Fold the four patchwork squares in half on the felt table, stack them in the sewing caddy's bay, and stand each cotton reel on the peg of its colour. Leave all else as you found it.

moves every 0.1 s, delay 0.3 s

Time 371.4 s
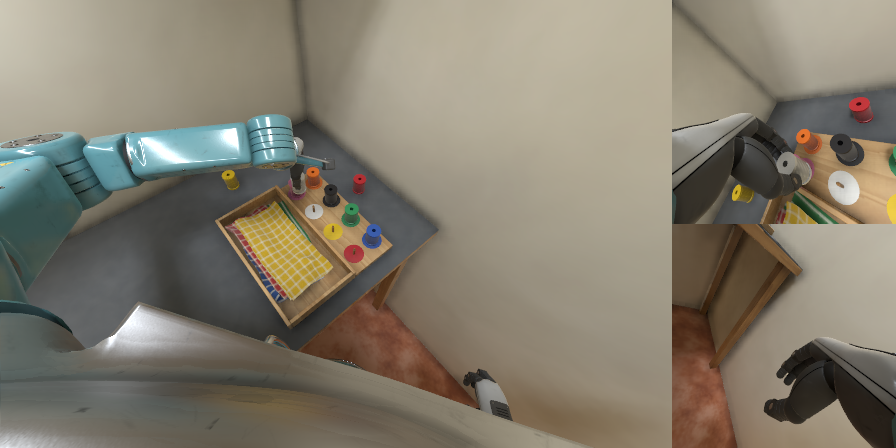C558 R575677247503600509527490596034t515522625i521571625m504571626e620581217 L480619353500600500508500400027t514475624i521432626m504434626e410566308

L508509492
L506507495
L504505497
hold
hold
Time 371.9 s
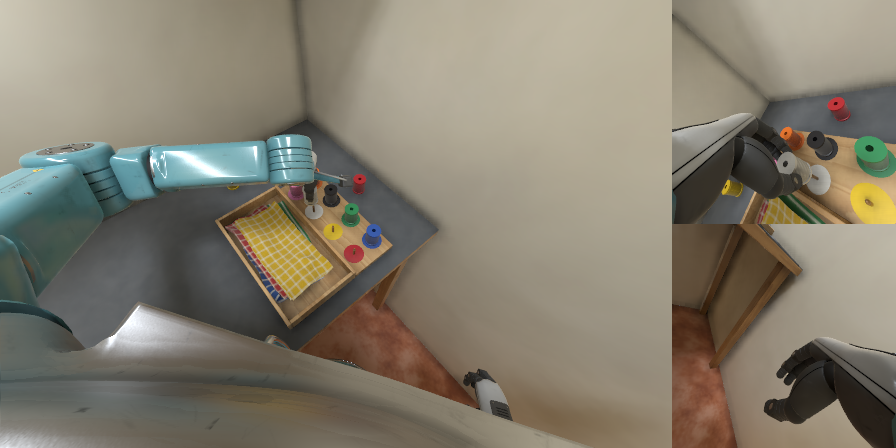C558 R575677247503600509527490596034t515522625i521571625m504571626e620581217 L486623348500600500508500400027t515475624i521433625m504434626e416570309

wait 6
L500502500
L500503500
L500504500
L500504500
L500505500
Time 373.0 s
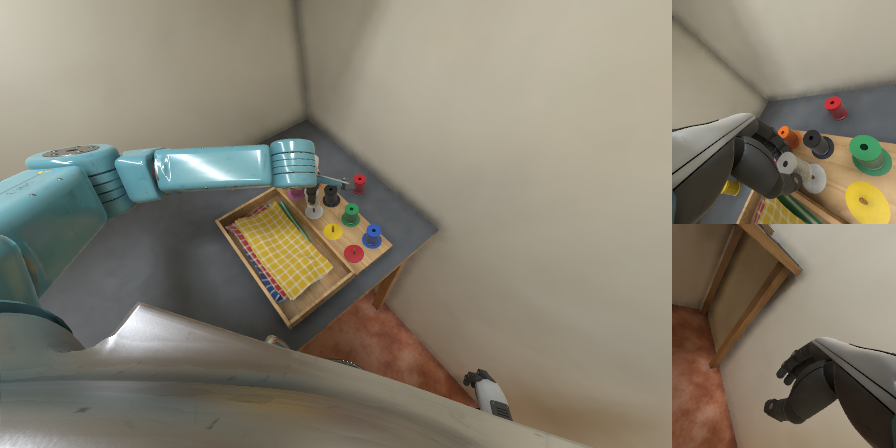C558 R575677247503600509527490596034t515522625i521571625m504571626e620581217 L487624347500600500508500400027t515475624i521433625m504434626e416571309

L500505500e501499501
L500506500
L500506501
L500507500
L500507500
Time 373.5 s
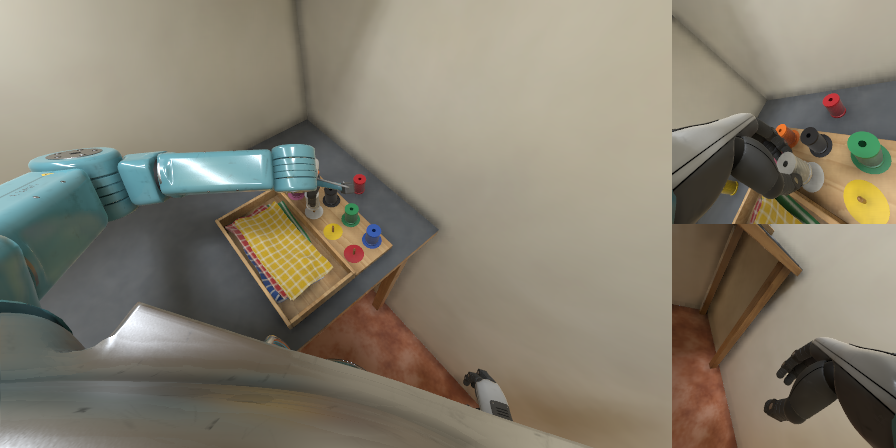C558 R575677247503600509527490596034t515522625i521571625m504571626e620581217 L487626347500600500508500400027t515475624i521433625m504434626e417572308

L500508500
L500508500
L500507500
L500507500
L500506500
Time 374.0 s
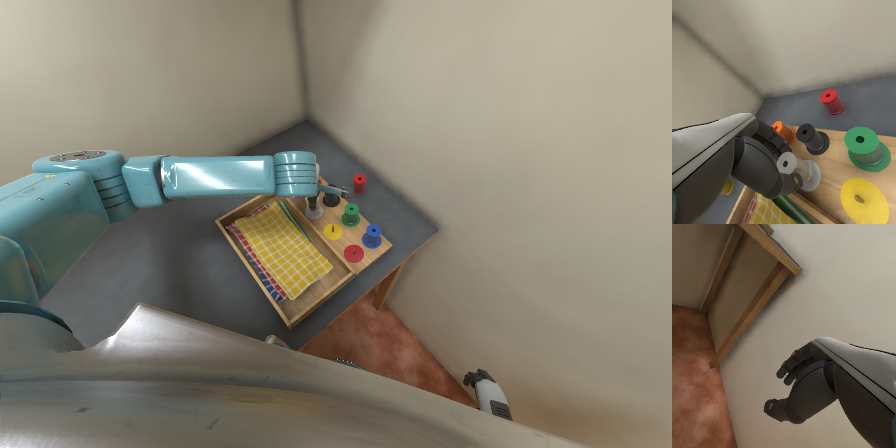C558 R575677247503600509527490596034t515522625i521571625m504571626e620581217 L487630347500600500508500400027t515475624i521433625m504434626e417573308

L500504500
L500502500
hold
hold
hold
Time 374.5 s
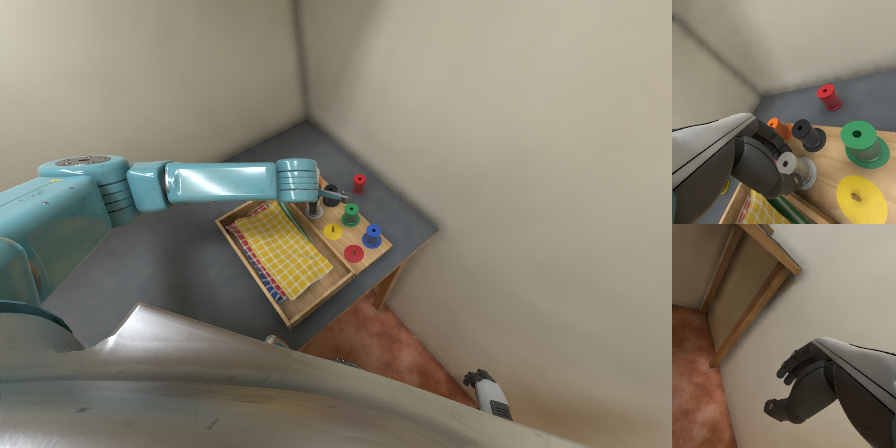C558 R575677247503600509527490596034t515522625i521571625m504571626e620581217 L487633347500600500508500400027t515475624i521433625m504434626e417574307

Lt500494499i500503499m500502499
Lt500499500i500501500m500501500
Lt500501500i500499500m500499500
Lt500502500i500498500m500498500
Lt500502500i500498500m500497500
Lt500502500i500497500m500497500
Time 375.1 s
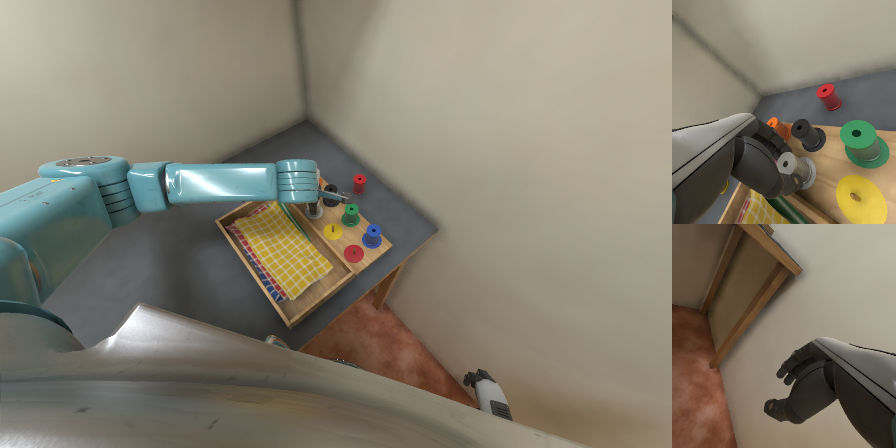C558 R575677247503600509527490596034t515522625i521571625m504571626e620581217 L487633347500600500508500400029t515476625i521432625m504433626e417574307

Lt500507500i500492500m500490500
hold
Lt500505500m500493499
hold
hold
hold
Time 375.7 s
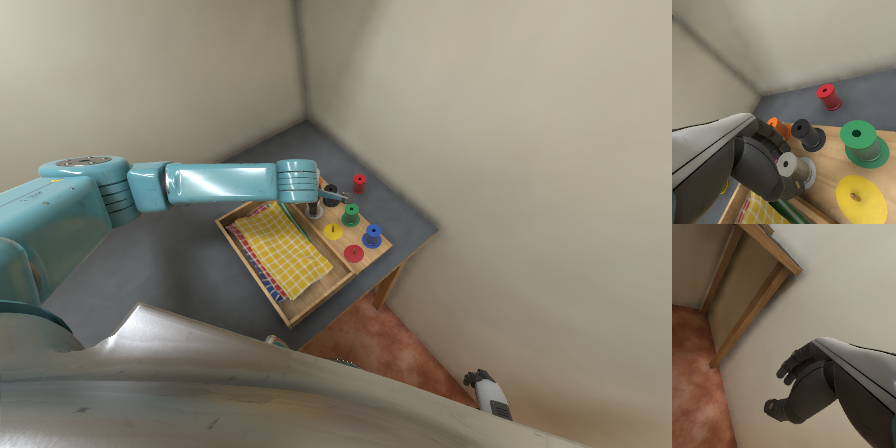C558 R575677247503600509527490596034t515522625i521571625m504571626e620581217 L487633347500600500508500400043t515483625i521424625m504424626e417574307

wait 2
L500498500i500499500
L500496500t500501500m500499500
L500493500
L500490500i500499500
L498486501
L496484502
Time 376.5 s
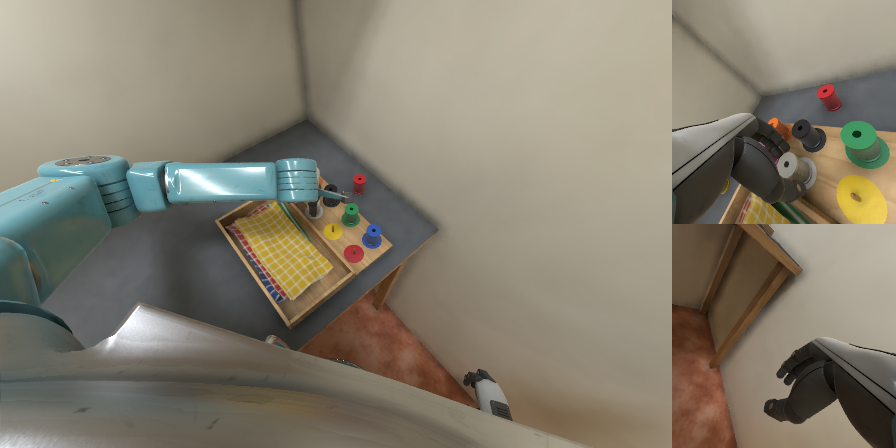C558 R575677247503600509527490596034t515522625i521571625m504571626e620581217 L487632347500600500508500400048t515485625i521422625m504422625e417574307

L491484504
L485486506e487487501
L481492508
L481497508
L480500509
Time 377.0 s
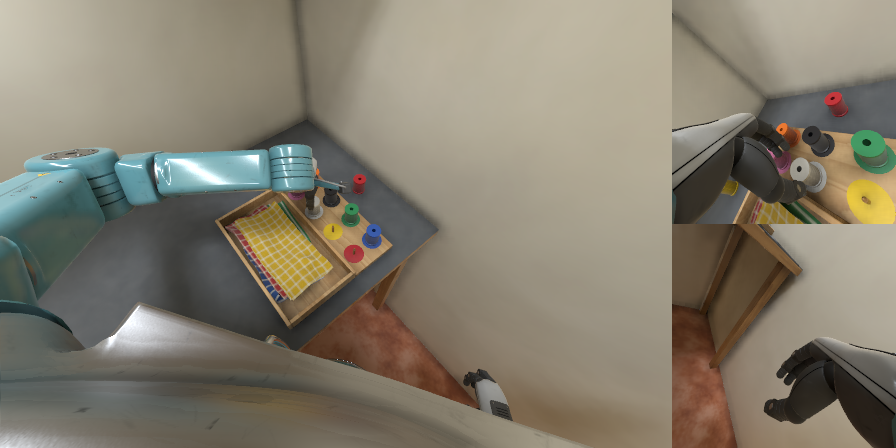C558 R575677247503600509527490596034t515522625i521571625m504571626e620581217 L485626348500600500508500400049t515485625i521421625m504421625e415571308

L479500509
L477500510
L477500510500499500500
L476500510
L476500510
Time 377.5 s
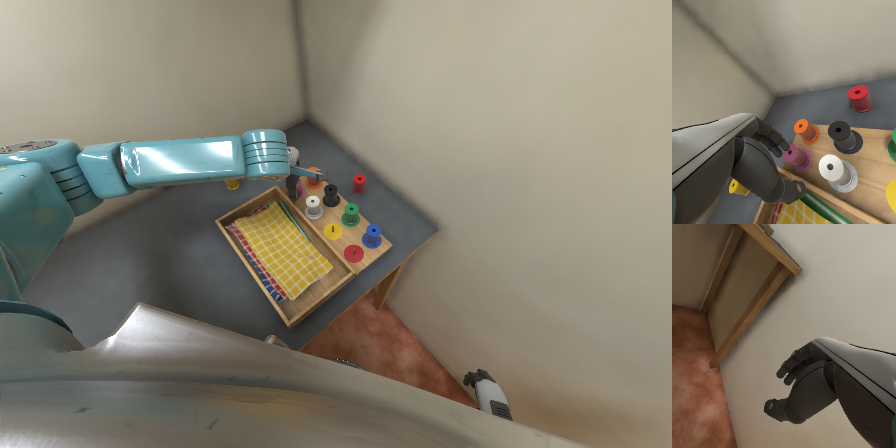C558 R575677247503600509527490596034t515522625i521571625m504571626e620581217 L475623352500600500508500400049t515485625i521421625m504421625e407567306

L475500510
L475500511500499500500
L475500511
L475500511e488489494
L475500511
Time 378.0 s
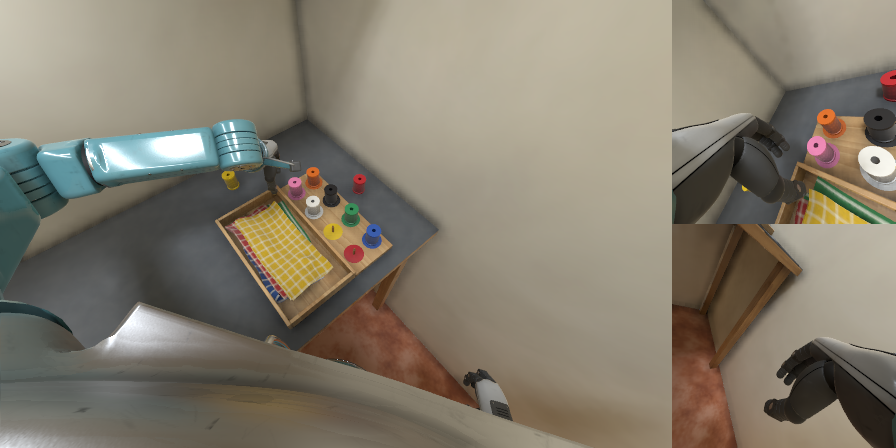C558 R575677247503600509527490596034t515522625i521571625m504571626e620581217 L463623358500600500509500400049t515485625i521421625m504421625e399563302

L475499511500499500500
L475500510
L476501510
L476500510
L477500510
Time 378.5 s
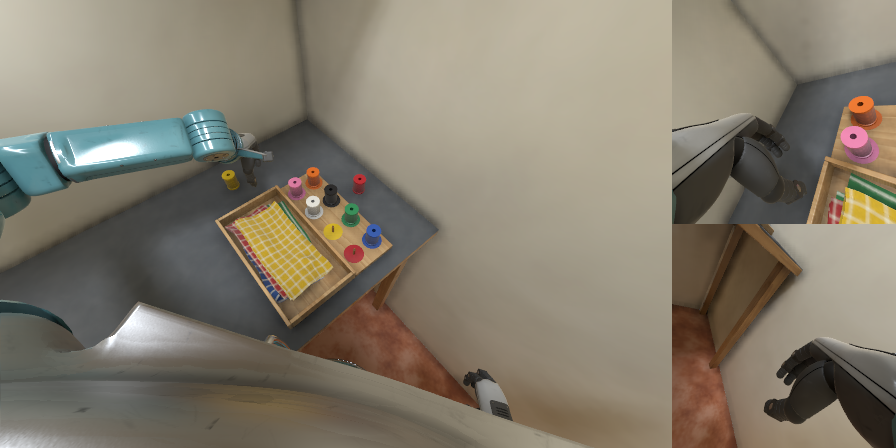C558 R575677247503600509527490596034t515522625i521571625m504571626e620581217 L451623363500600500510500400049t515485625i521421625m504421625e392559298

L478500510
L479501509
L481504508
L485507506
L489508505
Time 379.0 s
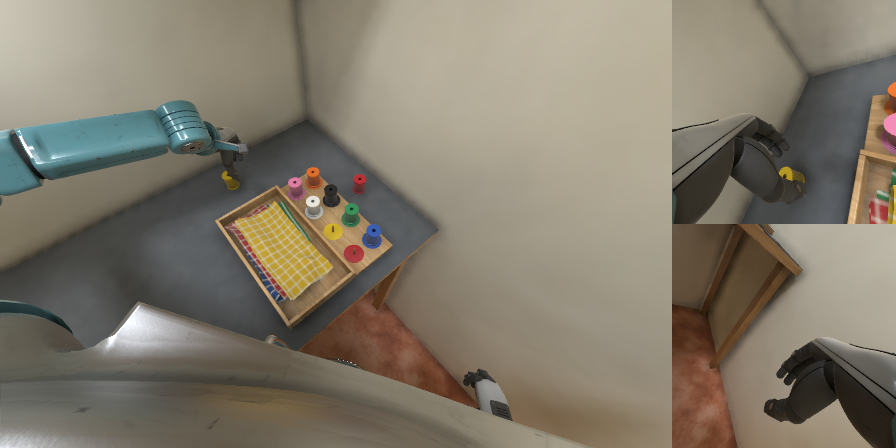C558 R575677247503600509527490596034t515522625i521571625m504571626e620581217 L437624368500600500510500401049t515485625i521421625m504421625e388556295

L491508504
L494506502
L496504501
L498502501
hold
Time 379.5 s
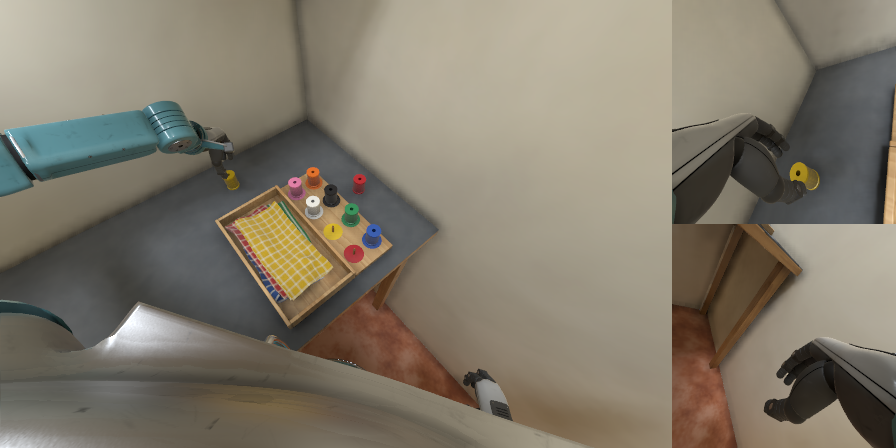C558 R575677247503600509527490596034t515522625i521571625m504571626e620581217 L430627372500600500511500401049t515485625i521421625m504421625e387556293

hold
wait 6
L500503500
L500507500
L499511500
L500513500
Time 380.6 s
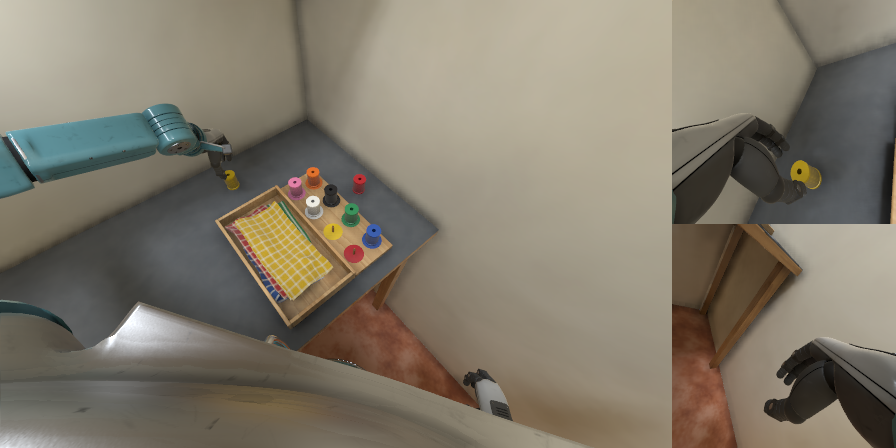C558 R575677247503600509527490596034t515522625i521571625m504571626e620581217 L429628372500600500510500401049t515485625i521421625m504421625e387556293

L500514500
L500513500
L500511500
L500509500
hold
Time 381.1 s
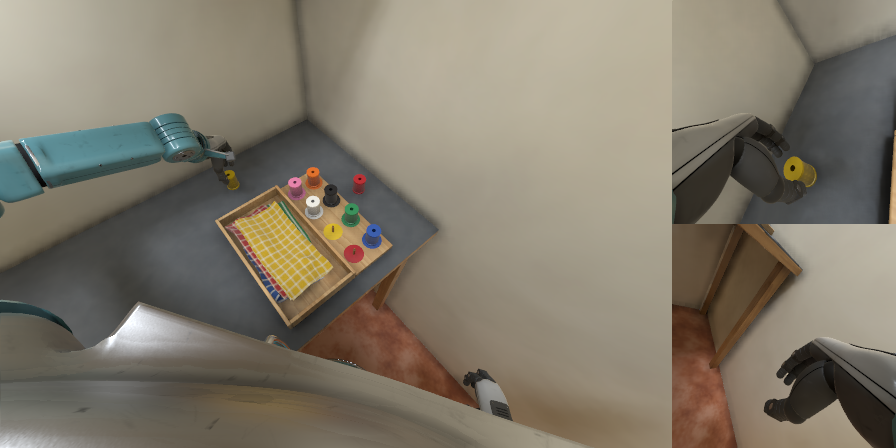C558 R575677247503600509527490596034t515522625i521571625m504571626e620581217 L429633372500600500510500401049t515485625i521421625m504421625e388559294

hold
hold
Lt500494500i500505500m500505500
L500500500
Li500505500m500505500
Lt500495500i500505500m500505500
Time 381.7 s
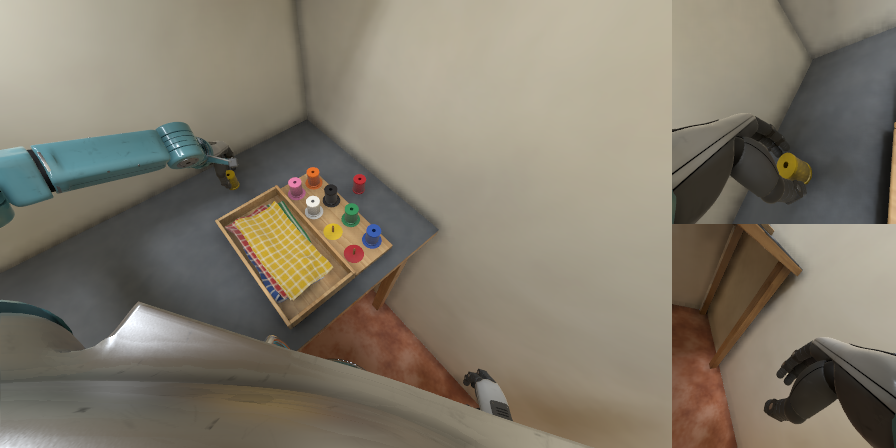C558 R575677247503600509527490596034t515522625i521571625m504571626e620581217 L429637372500600500510500401049t515485625i521421625m504421625e389560294

Lt500495500i500505500m500505500
Li500505500m500505500
Lt500495500i500505500m500505500
Lt500495500i500505500m500505500
Lt500499500i500501500m500505500
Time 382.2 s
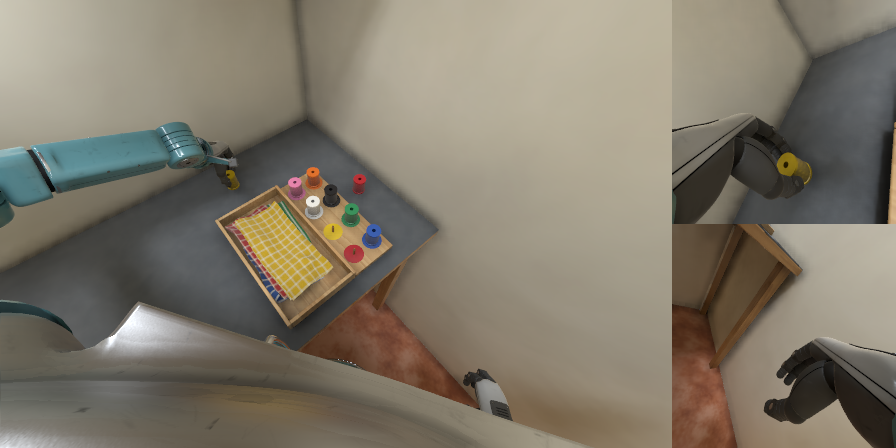C558 R575677247503600509527490596034t515522625i521571625m504571626e620581217 L429637372500600500510500401034t515478625i521429625m504429625e389560294

Lt500495498i500502499m500500499
Lt501491497i500505498m500500499
Lt501489497i499506498m500501499
Lt501492498i499505499
hold
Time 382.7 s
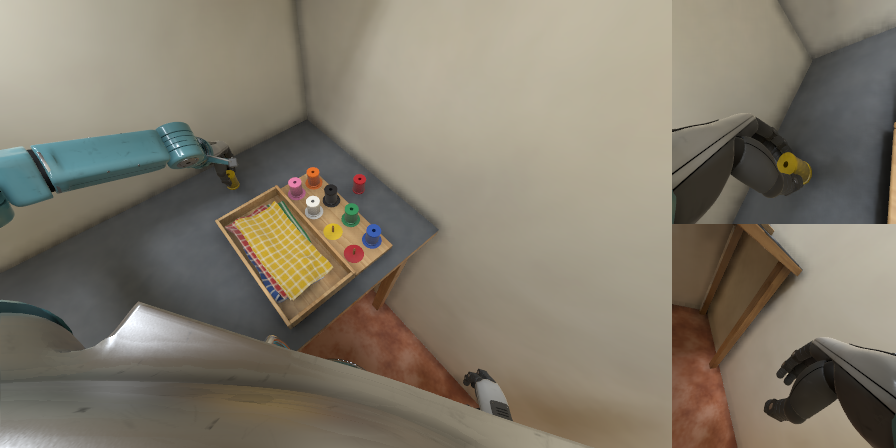C558 R575677247503600509527490596034t515522625i521571625m504571626e620581217 L429637372500600500510500401028t515476625i521432625m504432625e389560294

Li500505499
Lt500493499i500506499
hold
hold
L500498500t501492499
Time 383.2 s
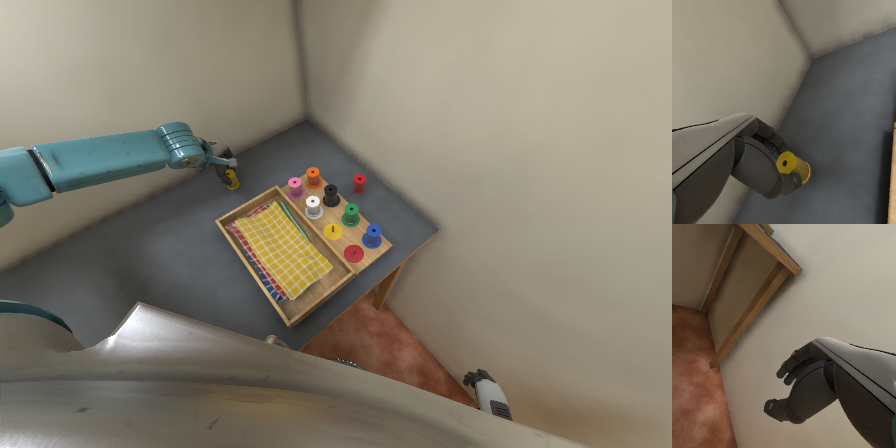C558 R575677247503600509527490596034t515522625i521571625m504571626e620581217 L429637372500600500510500401027t515474624i521432625m504432625e389560294

L500496500
L500493500t501491498m500503499
L500490500
L501487500
L502484499i500507498e497490501
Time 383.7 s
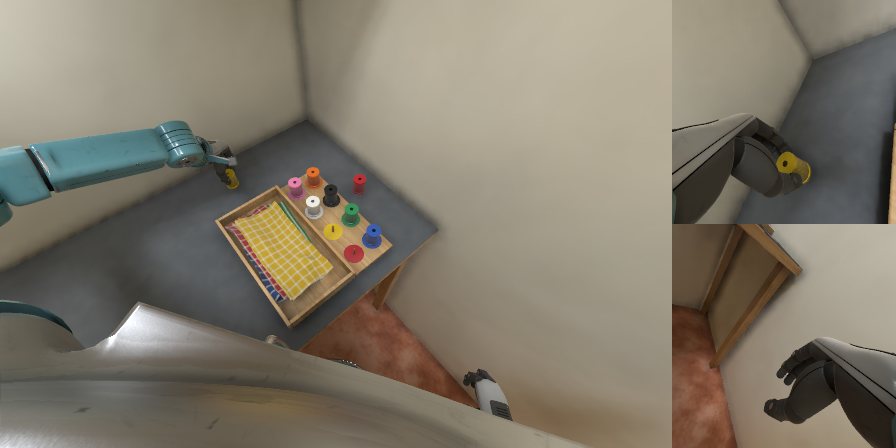C558 R575677247503600509527490596034t515522625i521571625m504571626e620581217 L429636372500600500510500401027t515474625i521432625m504432625e389560294

L504479498
L505476496
L510477493t501490498
L514479492
L517486491
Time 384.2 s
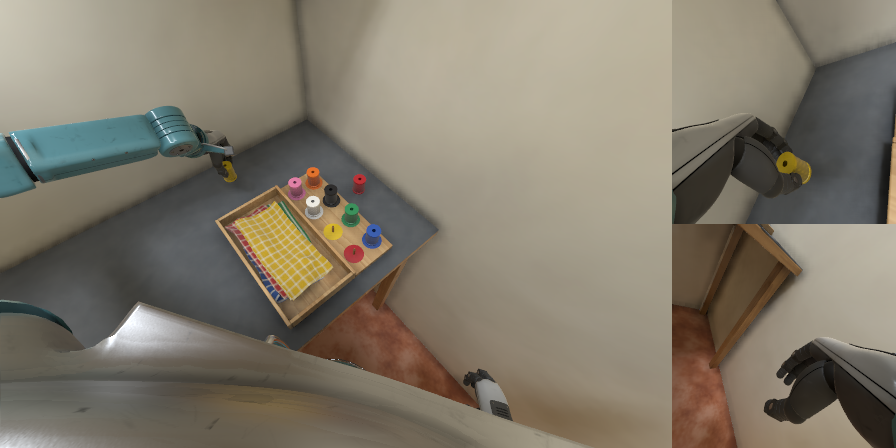C558 R575677247503600509527490596034t515522625i521571625m504571626e620581217 L430627371500600500511500401027t515474624i522433625m504432625e387556294

L518494490
L519499490
L520500489
L522499488
L523499487
